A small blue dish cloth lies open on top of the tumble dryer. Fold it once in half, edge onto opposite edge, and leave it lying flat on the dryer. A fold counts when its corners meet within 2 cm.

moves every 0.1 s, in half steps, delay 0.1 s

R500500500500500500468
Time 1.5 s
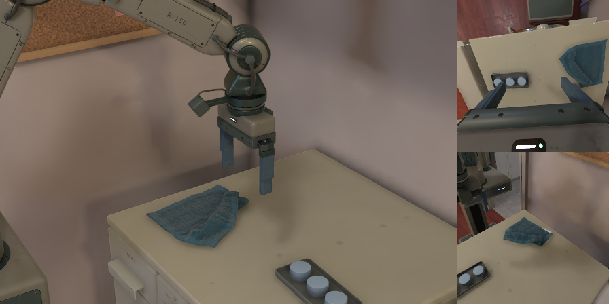C526 R505656546500600500447500585110e426561534

R497508514500496500500
R492518539500488500500
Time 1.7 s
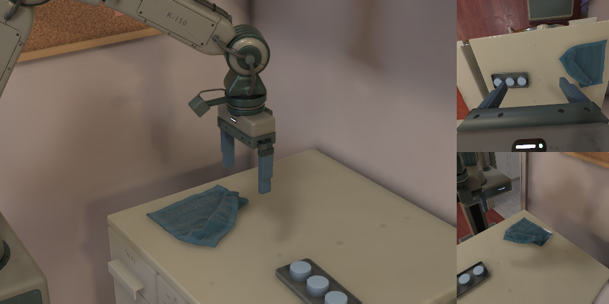C526 R505656546500600500446500584089e426561534

R486530566500478500500
R484540584500472500500
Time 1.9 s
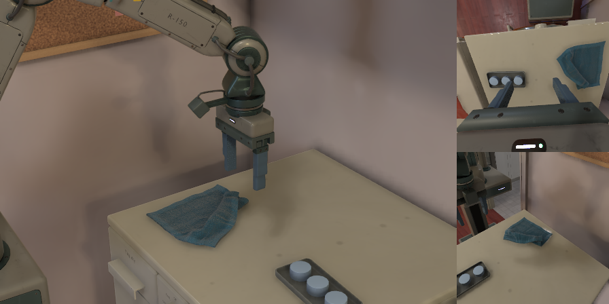C526 R504659551500600500442500582078e426561535

R481546592500468500500
R481546596500464500500
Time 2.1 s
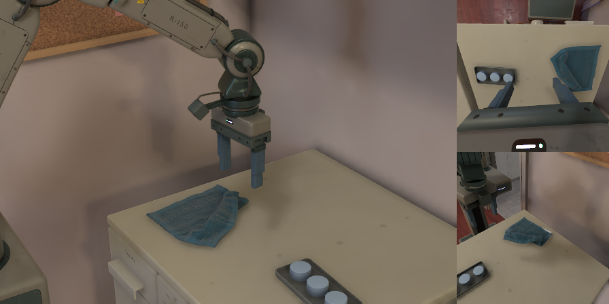C526 R502663559500600500434500575078e428562537

R481546594500462500500
R483546590500462500500
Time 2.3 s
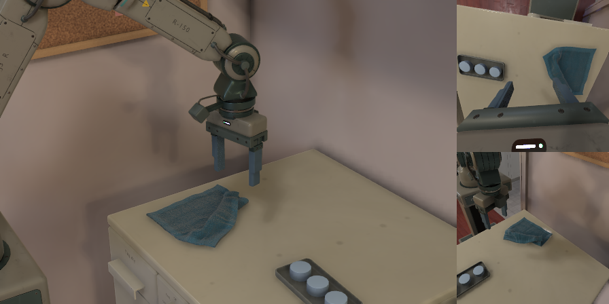C526 R500668569500600500425500566078e430563541

R484544584500462500500
R484542580502462500500
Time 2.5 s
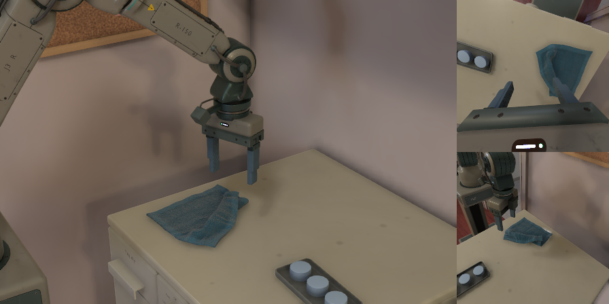C526 R499673578500600500417500555078e432566544

R485540574502462500500
R487540568500464500500
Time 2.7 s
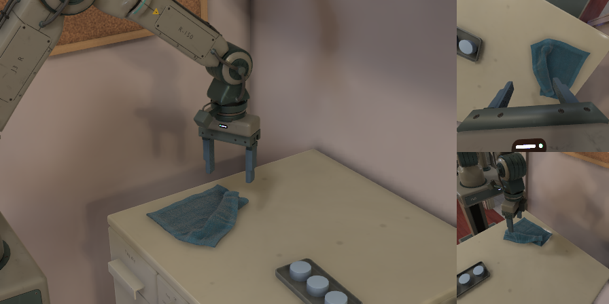C526 R497677586500600500410500543078e434568548

R488538561500464500500
R490534557500462500500
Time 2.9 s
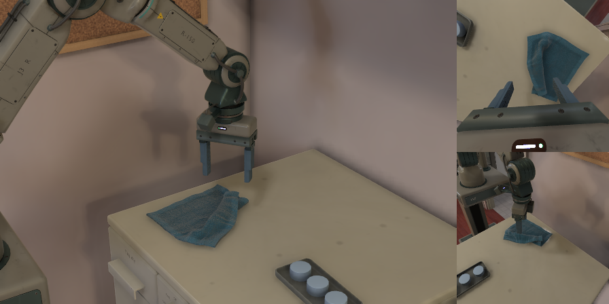C526 R496681593500600500405500531078e437571551

R491530547502466500500
R494524537500472500500
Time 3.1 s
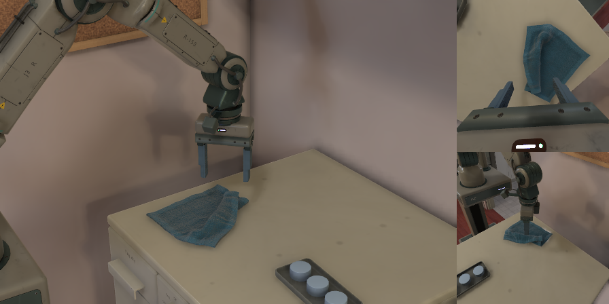C526 R495684599499600500402500518078e439573554

R496516522500480500500
hold
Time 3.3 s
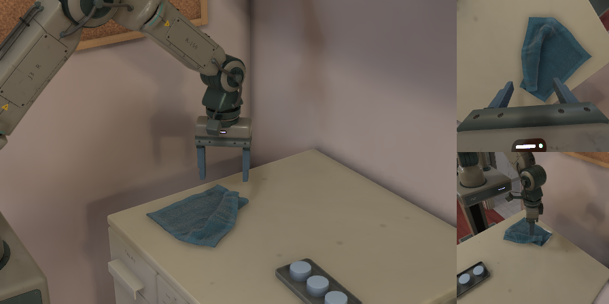C526 R494687602499600500400499509078e440575555

hold
hold
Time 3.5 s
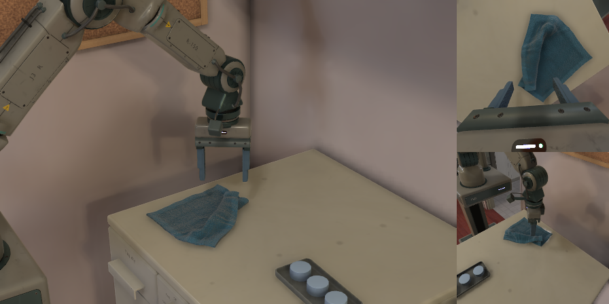C526 R494687603499600500400500507078e441576556

hold
R499518508500500498500
R500536518500500496500
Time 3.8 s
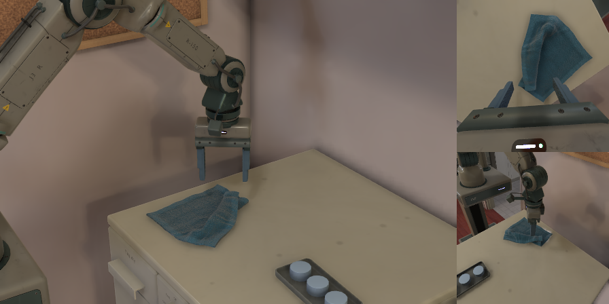C526 R494687603500600500400500507078e441576556

R500554522499500494500
R504560520499500492500
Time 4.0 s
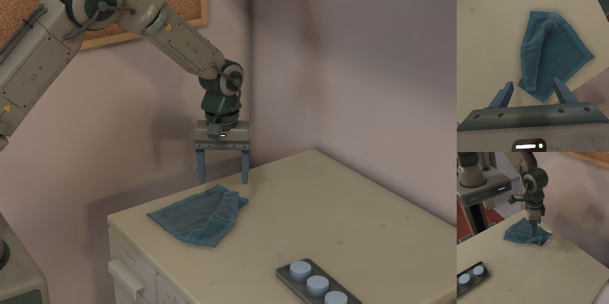C526 R494690604501600500400501507078e442578558

R501558512499500494500
R501550506501500494500
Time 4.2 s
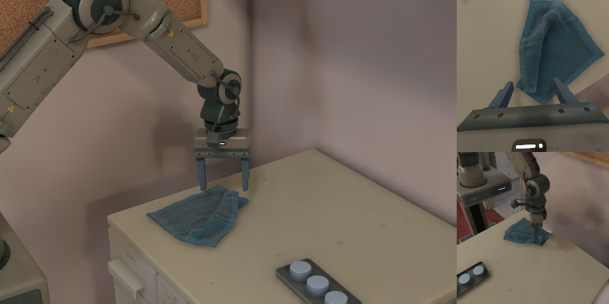C526 R494696606503600499400503507078e443580561

R500538502
R498528500500500496500
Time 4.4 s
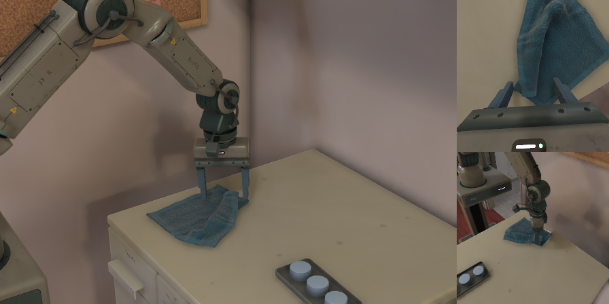C526 R495702607505600500400505507078e444583563

R500516500
hold
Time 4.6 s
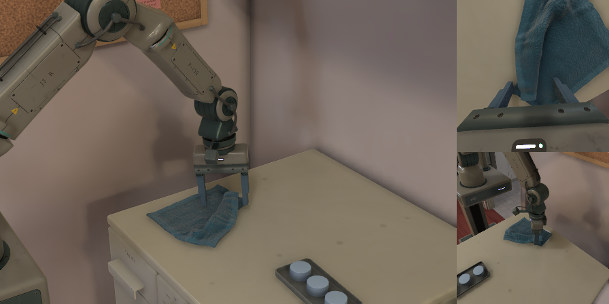C526 R494705607506600500400506507078e445584565

hold
hold
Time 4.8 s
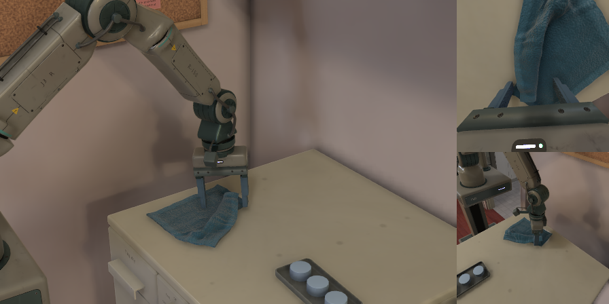C526 R494706607507600499400507507078e445585565

hold
R500498500500500500490
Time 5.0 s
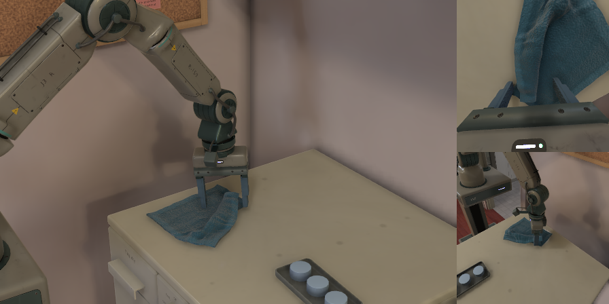C526 R494706607507600499400507507078e445585565

R500498500500500500490
R500498500500500500460
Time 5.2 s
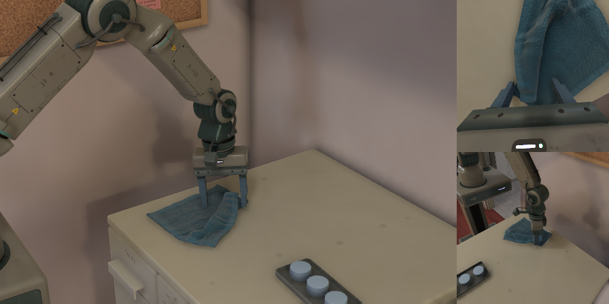C526 R494706607507600499400507507068e445585565

R500500500500500500460
R500500500500500500462
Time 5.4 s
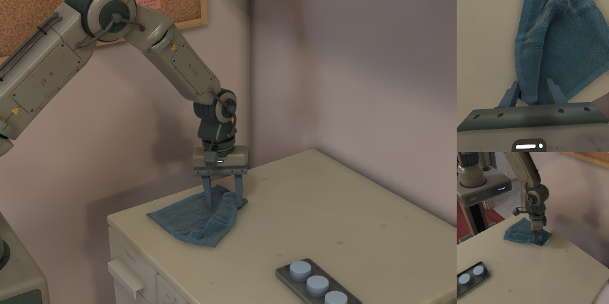C526 R494705607507600499400507507038e445584565

hold
hold
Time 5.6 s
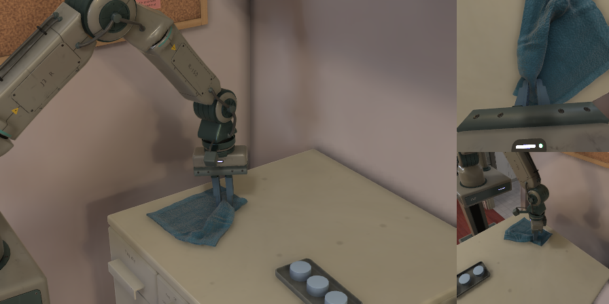C526 R494705607507600499400507507004e445584565

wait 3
R502488500500508500500
R504474498502516502500
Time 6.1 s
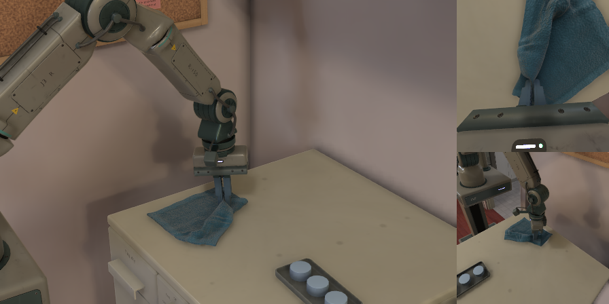C526 R494705607507600499400507507004e445584565

R509464493502526502500
R515462486502532502500
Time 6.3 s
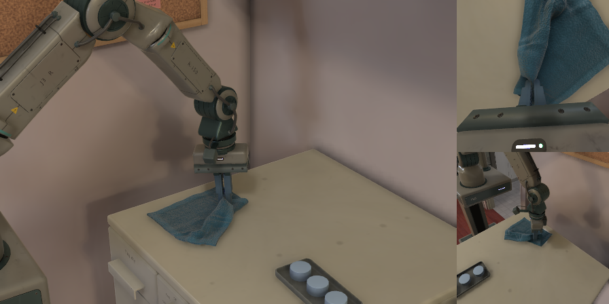C526 R495703607506600499401506512004e444583564

R521468484500536502500
R526472479500540504500
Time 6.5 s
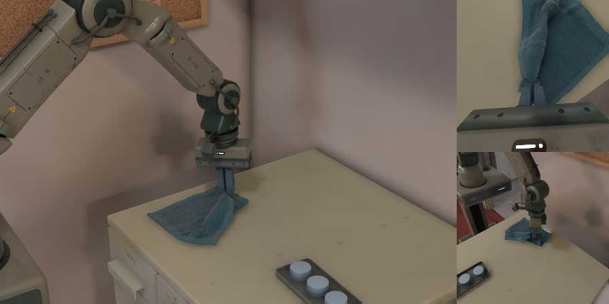C526 R496699606506600500403506522004e443582563

R530484475502542504500
R531492473502540504500
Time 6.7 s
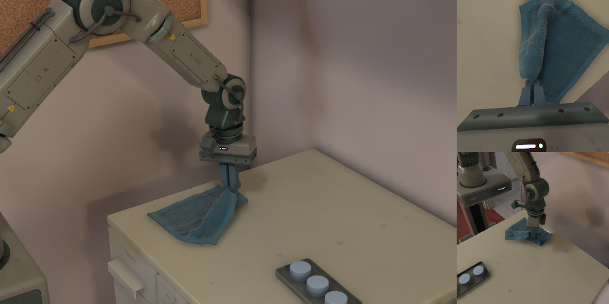C526 R499696604504600499406505535004e443581563

R531504473502540504500
R532512475500540504500
